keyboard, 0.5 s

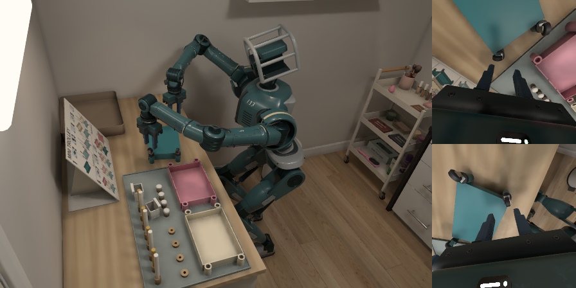R -146 924 1422, 0 100 0, 70 0 72, 42. L -226 925 1168, 0 100 1, 78 0 -62, 42. Base. Camera 1049, 4 61 79, 100 -7 0

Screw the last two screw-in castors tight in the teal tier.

B 3 -20 0.2
